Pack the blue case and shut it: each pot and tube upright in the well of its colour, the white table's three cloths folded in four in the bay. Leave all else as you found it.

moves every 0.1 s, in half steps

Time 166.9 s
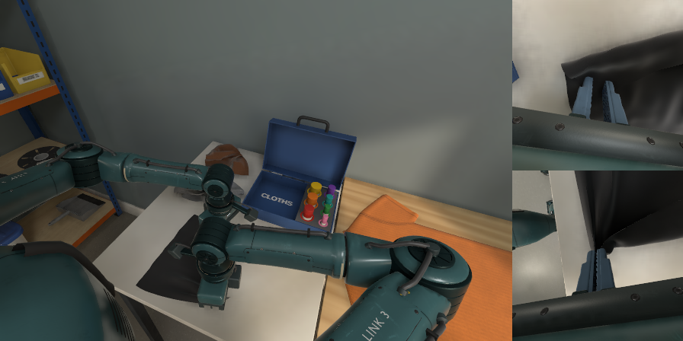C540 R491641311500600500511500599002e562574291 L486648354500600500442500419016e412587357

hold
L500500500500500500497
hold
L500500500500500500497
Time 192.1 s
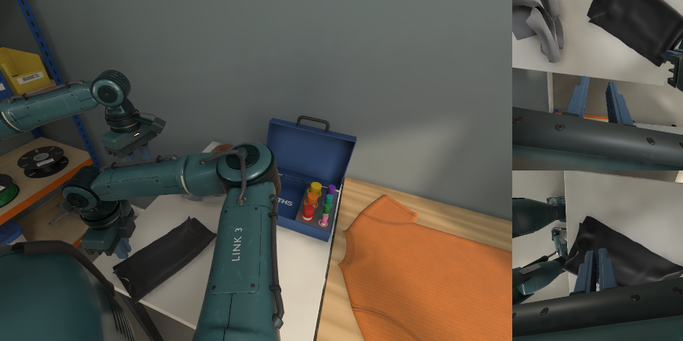C540 R434633332500600500508500600006e505559321 L436606373508600496455500411026e362569356

R539492512500526500500
R540490511500524500500e533484493
R540490511499524498500
R539490512499526498500
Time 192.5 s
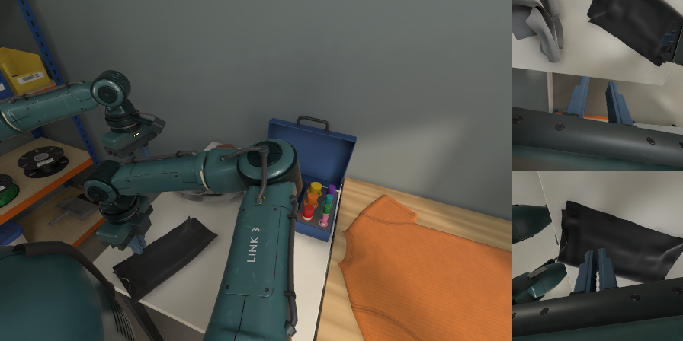C540 R442631335500600500527500596006e513557320 L436606373508600496455500411026e362570356

R539490512500526500500
R539492512500526500500
R539492512500526500500
R539490512500524500500
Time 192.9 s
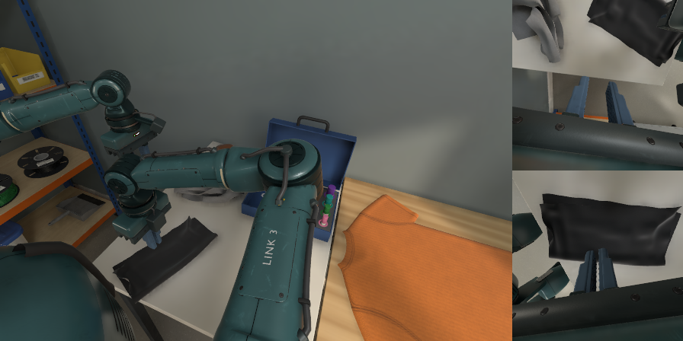C540 R451629337500600500545500589006e520555318 L436606373508600496455500411026e362570356

R537490511500524500500
R536492509500522500500
R530494508500520500500
R521494506500514500500
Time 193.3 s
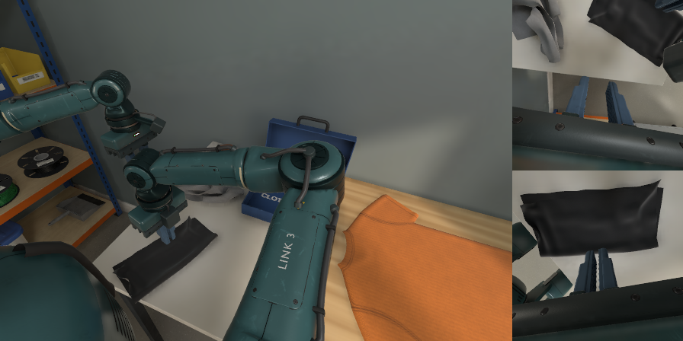C540 R458627339500600500560500580006e527554316 L436606373508600496455500411026e362570356

R511496504500508500500
R505498503
hold
hold
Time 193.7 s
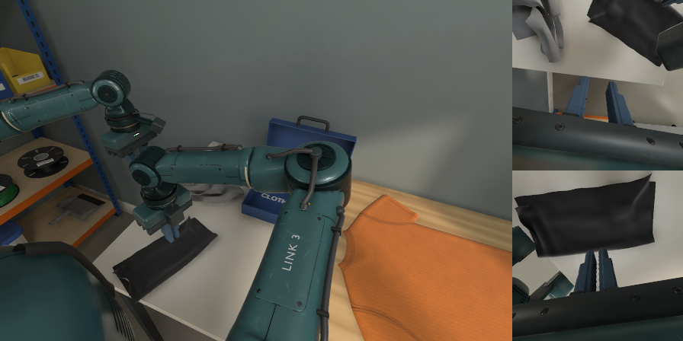C540 R460627340500600500562500578006e528554315 L436606373508600496455500411026e362570356

hold
R497504500500502500540
R496508501500502500540e490496503
R493514501500504500539
R488518502500504500500
